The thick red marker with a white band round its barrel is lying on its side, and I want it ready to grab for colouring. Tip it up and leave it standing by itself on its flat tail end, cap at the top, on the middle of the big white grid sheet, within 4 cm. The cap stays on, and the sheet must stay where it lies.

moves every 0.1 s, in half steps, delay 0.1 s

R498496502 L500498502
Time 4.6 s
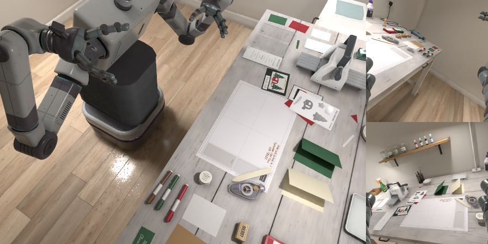C559 R460603365599507485484528406126t500425646i512574647m488574647e376682341 L529651457486507401408463511126t500575645i512426647m488426647e510730546

R502500496504504504500t500506500i500494500m500494500
R509506486508510508500t500512500i500489500m500489500
R515514479513516513500t500511500i500489500m500489500
R519520473519520517500t500509499i500490499m500490499
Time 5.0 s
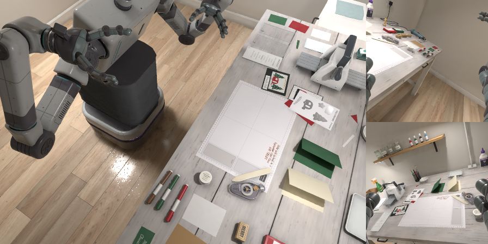C559 R462605362597512481478532408115t500434646i512565647m488565647e375680341 L529651457486507401408463511126t500575645i512426647m488426647e510730546

R522524467523526519500t500507500i500489500m500489500
R522528463527532519500t500506500i500489500m500489500
R520532465527534517500t500506500i500488500m500488500
R520534465527534515500t500506500i500489500m500489500
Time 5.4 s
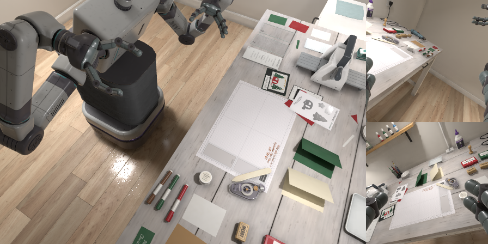C559 R466612354589530465455543422093t500442646i512553647m488553647e370670341 L529651457486507401408463511126t500575645i512426647m488426647e510730546

R522538463529538515500t500507500i500489500m500489500
R520538465529538511500t500508500i500488500m500488500
R520542463530538509500t500509500i500488500m500488500
R520546461528538507500t500509500i500488500m500488500
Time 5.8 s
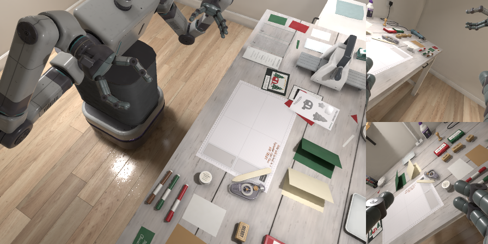C559 R471621345573548451432553449071t500451646i512539647m488539647e367657341 L529651457486507401408463511126t500575645i512426647m488426647e510730546

R520554457528540503500t500509500i500488500m500488500
R520558455528540501500t500509500i500488500m500488500
R520564451528540499500t500511500i500489500m500489500
R520568451526538495500t500512500i500494500m500494500
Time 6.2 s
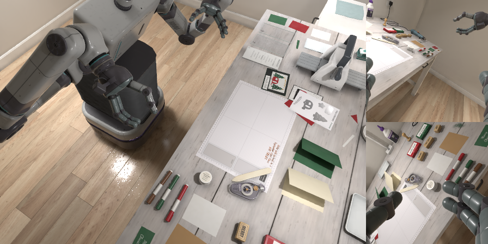C559 R475634335556561444420558484047t500461646i512525647m488525647e367648342 L529651457486507401408463511126t500575645i512426647m488426647e510730546

R521574447524536495500t500512500i500496500m500496500
R521574447522532493500t500509500i500499500m500499500
R521576447518526493500t500507498i500493498m500493498
R519576447516522493500t500503500i500499500m500499500
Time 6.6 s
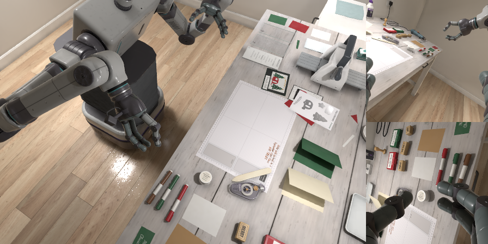C559 R480651322544569443423562515029t500475646i512520647m488520647e368647341 L529651457486507401408463511126t500575645i512426647m488426647e510730546

R519576447514520493500t500505499i500497499m500497499
R519574447512516495500t500511497i500494498m500494498
R516570451510512494500t500501500i500501500m500501500
R514564455506510494500t500499501i500504501m500504501
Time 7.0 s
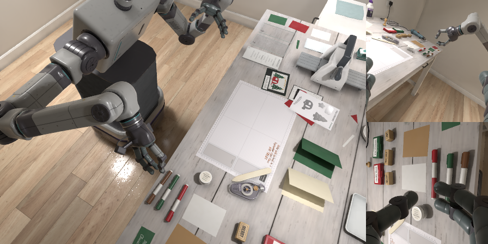C559 R484669310539574445429562533015t500483644i512515645m488515645e369648340 L529651457486507401408463511126t500575645i512426647m488426647e510730546

R512552463504506496500
R509540470502504498500t500498501i500503501m500503501
R505522482
hold
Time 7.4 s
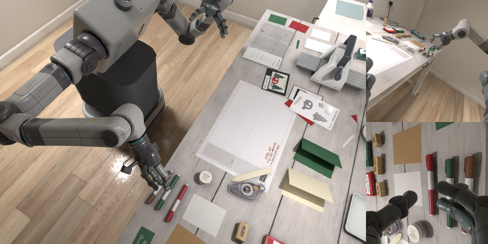C559 R487680302538575445432563538023t500479645i512520647m488520647e371648340 L529651457486507401408463511126t500575645i512426647m488426647e510730546

R498498502
hold
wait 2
R498494504
R498492506
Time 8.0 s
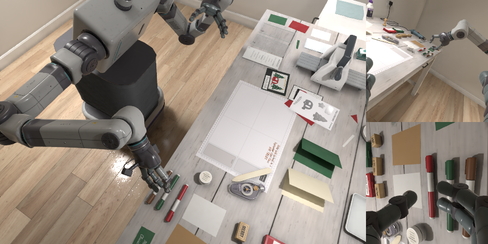C559 R487681302538574445432563538024t500479646i512520647m488520647e371648340 L529651457486507401408463511126t500575645i512426647m488426647e510730546

hold
hold
hold
R502500494508500506500
R509504486517498513500e534434498
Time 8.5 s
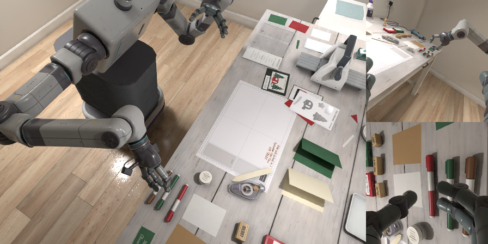C559 R487680302538574445432563538024t500479646i512520647m488520647e371648340 L529651457486507401408463511126t500575645i512426647m488426647e510730546

R517506483523496517500
R519508483527494521500
R521510479531492526500
R521514477535492528500
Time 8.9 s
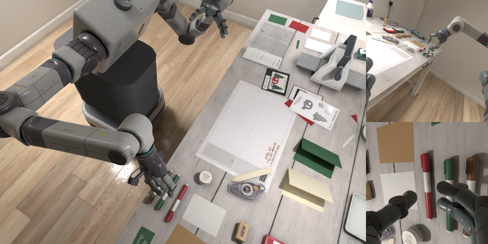C559 R490683298529587460424547545024t500479646i512520647m488520647e380633340 L529651457486507401408463511126t500575645i512426647m488426647e510730546

R521518479537492528500
R521522481537492528500
R519528483533494526500
R515532487527496519500
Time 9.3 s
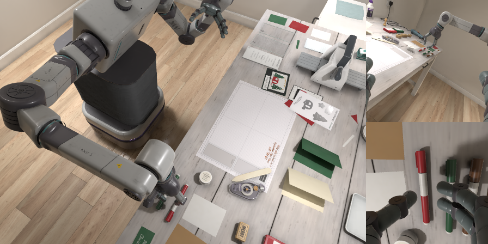C559 R494688294510599487414515549024t500479646i512520647m488520647e401625339 L529651457486507401408463511126t500575645i512426647m488426647e510730546

R508532492515496511500
R504532496506498504500
R500526500
R498518502
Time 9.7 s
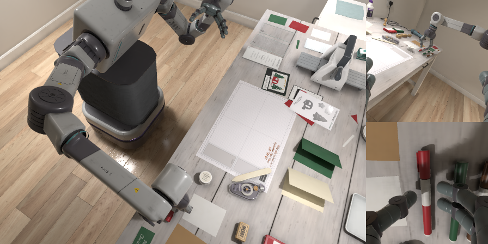C559 R497697292500600501412500548024t500479646i512520647m488520647e414628338 L529651457486507401408463511126t500575645i512426647m488426647e510730546

hold
hold
R498500502
hold
Rt500503500i500497500m500497500
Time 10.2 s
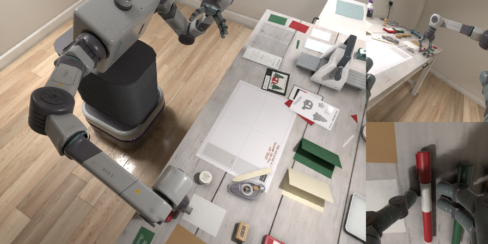C559 R497698292500600501412500548024t500479646i512520647m488520647e414628338 L529651457486507401408463511126t500575645i512426647m488426647e510730546

R498498502t500505500i500495500m500495500 L498496502
Rt500505500
Rt500505500i500495500m500495500
Rt500505500i500495500m500495500
Rt500505500i500495500m500495500
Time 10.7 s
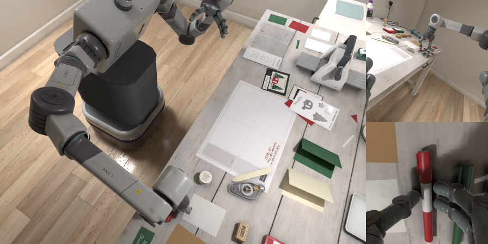C559 R497698292501600500412500548015t500483646i512515647m488515647e414628338 L529651457486507401408463511126t500575645i512426647m488426647e510730546

Rt500505500i500495500m500495500
Rt500502499i500499499m500498499
R496496502t500505497i500497498m500496498
R496492502t500509496i500494497m500494497
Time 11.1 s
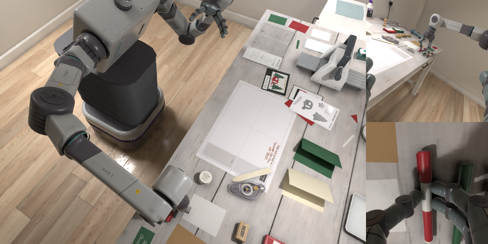C559 R497698292501600500412500548010t500486646i512513647m488512647e414628338 L529651457486507401408463511126t500575645i512426647m488426647e510730546

R498480502
R498464504
R498450504i500493498m500494498
R498446502
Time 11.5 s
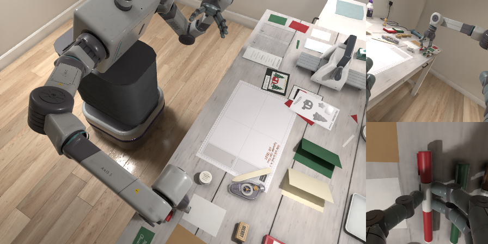C559 R497695292501600501412500548008t500487645i512512646m488512647e414627338 L529651457486507401408463511126t500575645i512426647m488426647e510730546

R500452502
R500468502
Re512508499
hold
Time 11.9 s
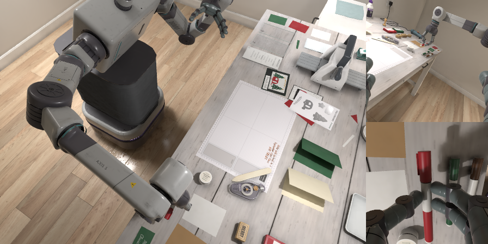C559 R497686291501600500412500548008t500487645i512512647m488512647e414624340 L529651457486507401408463511126t500575645i512426647m488426647e510730546

hold
R509480518496496492500
R520464535493490484500
R532456550487484475500
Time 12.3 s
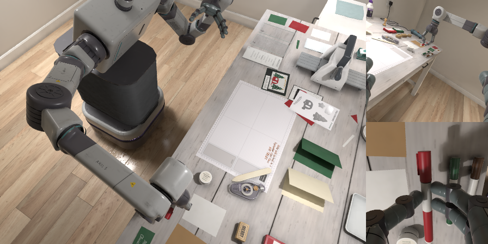C559 R499684294505600499411505546008t500487645i512512647m488512647e411624339 L529651457486507401408463511126t500575645i512426647m488426647e510730546

R539456558481478471500
R545456564476470467500
R549458566472466465500
R547466564470464466500
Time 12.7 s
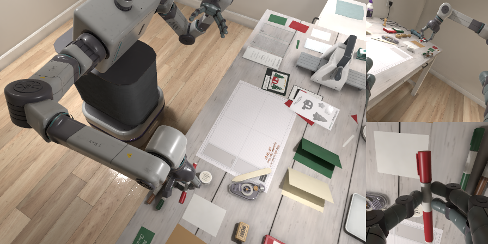C559 R507676304525596488408527529008t500487645i512512647m488512647e402622340 L529651457486507401408463511126t500575645i512426647m488426647e510730546

R547470564467462468500e474516495
R547474562467460470500e484514495
R547480558465460474500e492508498
R547482556463460476500
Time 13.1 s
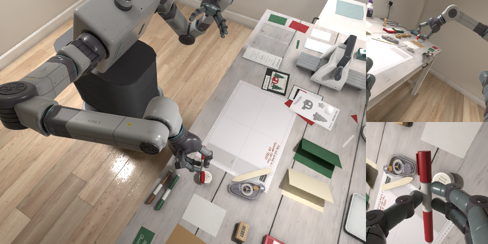C559 R520669319554581476416553488008t500487645i512512647m488512647e394624340 L529651457486507401408463511126t500575645i512426647m488426647e510730546

R545486556463460478500
R543486554463460478500
R545490554461460478500
R546494552463460480500
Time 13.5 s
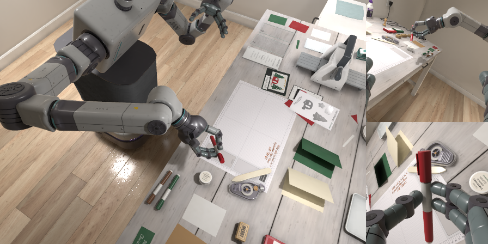C559 R530666329571565475432556453008t500487645i512512647m488512647e394625340 L529651457486507401408463511126t500575645i512426647m488426647e510730546

R547496554461458480500
R548496552461460480500
R548498552463460480500
R548502552465460478500
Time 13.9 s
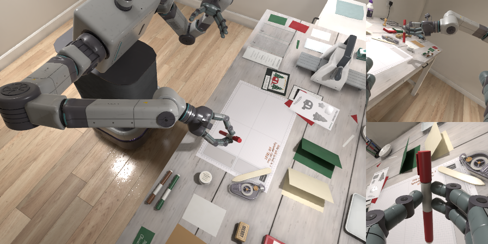C559 R543665342588545484463543418008t500487645i512512647m488512647e399624339 L529651457486507401408463511126t500575645i512426647m488426647e510730546

R550506552465460474500e546510494
R552510553465460472500e554518493
R554514551467460472500e559530491
R556522551471460469500e565550487
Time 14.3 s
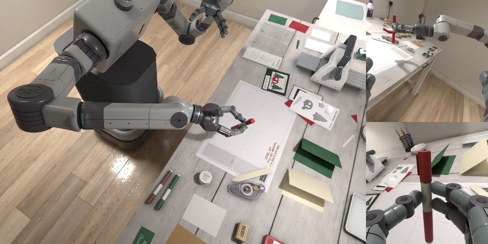C559 R553667352596528500493525403008t500487645i512512647m488512647e406626338 L529651457486507401408463511126t500575645i512426647m488426647e510730546

R554528547478464467500e569562487
R548536542481470469500e569568491 Le500502498
R540536532487478473500e562566497
R529528523493486482500
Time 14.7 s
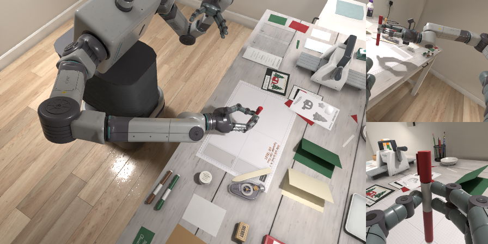C559 R566674362597509523523505403008t500487645i512512647m488512647e419638336 L529651457486507401408462511126t500575645i512426647m488426647e511731546

R517530515498494494500
R510514508
R502502502
hold
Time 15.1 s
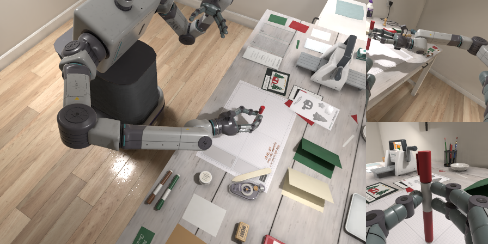C559 R570679366596502529529500404008t500487645i512512647m488512647e426645336 L529651457486507401408463511126t500575645i512426647m488426647e510730546

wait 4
R498496500
hold
hold
R498498502
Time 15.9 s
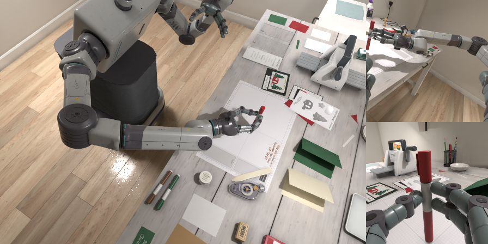C559 R570679366596502529529500404008t500487645i512512647m488512647e426645336 L529651457486507401408463511126t500575645i512426647m488426647e510730546

hold
R498500502500500498500
R498506500
R498512500
R498512502
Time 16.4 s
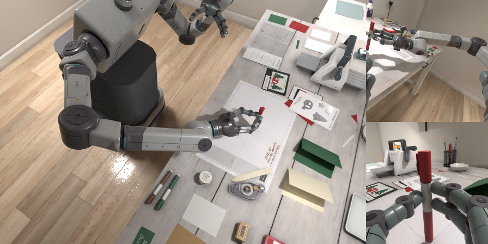C559 R570681366596501529529499404008t500487645i512512647m488512647e426646336 L529651457486507401408463511126t500575645i512426647m488426647e510730546

R498510502
R498506500
R498504502
R498506502
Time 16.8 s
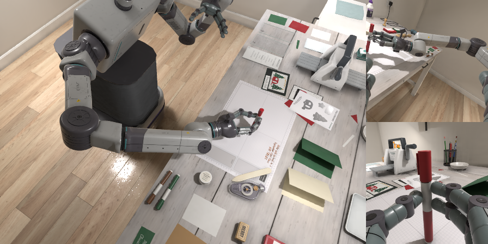C559 R570682366596501529529499404008t500487645i512512647m488512647e427647336 L529651457486507401408463511126t500575645i512426647m488426647e510730546

hold
R498504500
hold
Rt500504499i500497499m500497499
R498502502t500501500i500499500m500500501
Rt500499500i500501500m500501500
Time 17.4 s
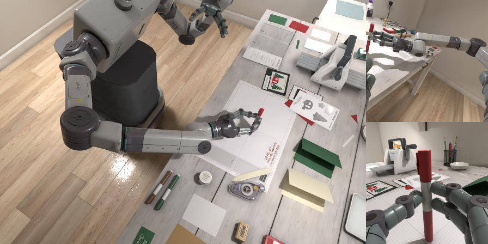C559 R570683366596500529529499404008t500487646i512512647m488512647e427648336 L529651457486507401408463511126t500575645i512426647m488426647e510730546

Rt500498500i500502500m500502500
Rt500497500i500503500m500502500
Rt500497500i500504500m500504500
Rt500492500i500508500m500509500
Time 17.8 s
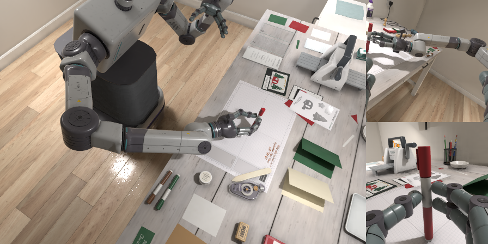C559 R570683366596501529529499404012t500485646i512514647m488514647e427648336 L529651457486507401408463511126t500575645i512426647m488426647e510730546

Rt500487500i500513500m500513500
R494496500t500483500i500517500m500517500
R486496497t500482500i500519500m500518500
R474494493t500482500i500519500m500519500
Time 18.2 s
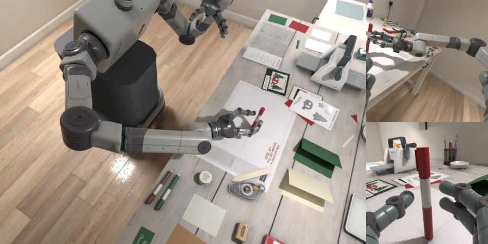C559 R570683365596501529529499404042t500470646i512528647m488529647e426648335 L529651457486507401408463511126t500575645i512426647m488426647e510730546

R462492490t500482499i500519499m500519499
R455488488500498506500t500484499i500516499m500516499
R451484488495498514500
R451476488493500520500t500495500i500506500
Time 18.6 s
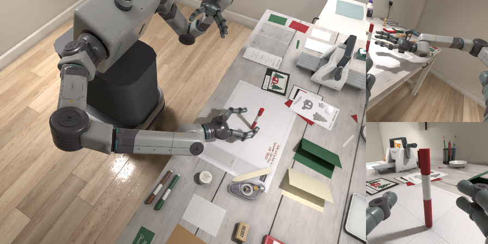C559 R563682363595503530530500404079t500451645i512547647m488547647e419645335 L529651457486507401408463511126t500575645i512426647m488426647e510730546

R453474488493500524500
R457468488491500526500
R459462488491500528500m500501500
R461456488491500526500
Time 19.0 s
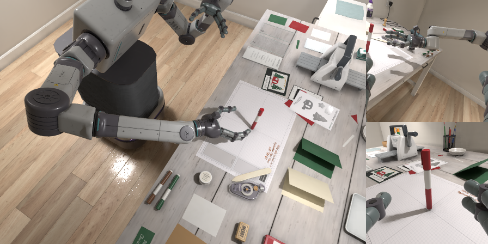C559 R553678361594519529530500405090t500446645i512553646m488552646e412625339 L529651457486507401408463511126t500575645i512426647m488426647e510730546

R465458488493500522500
R470460491493500518500
R478464493495502512500
R484474495498502506500
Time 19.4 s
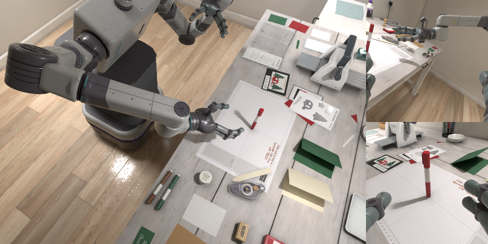C559 R545670358589535528530500405090t500446645i512553646m488553646e410602353 L529651457486507401408463511126t500575645i512426647m488426647e510730546

hold
R498494502
hold
hold
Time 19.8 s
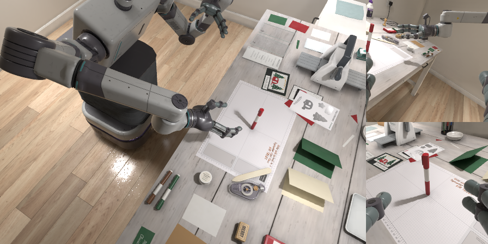C559 R543667357589538527529500404090t500446645i512553646m488553646e409597358 L529651457486507401408463511126t500575645i512426647m488426647e510730546

hold
hold
hold
hold
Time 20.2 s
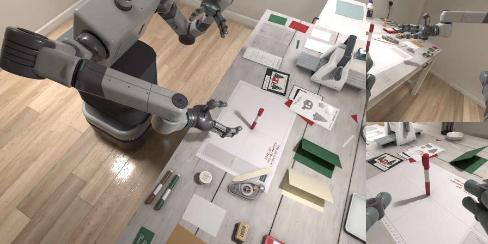C559 R543667357589538527529500404090t500446645i512553646m488553646e409597358 L529651457486507401408463511126t500575645i512426647m488426647e510730546

hold
hold
hold
hold
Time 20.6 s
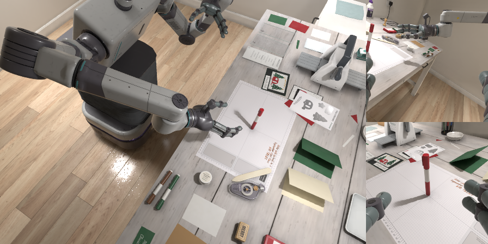C559 R543667357589538527529500404090t500446645i512553646m488553646e409597358 L529651457486507401408463511126t500575645i512426647m488426647e510730546

done
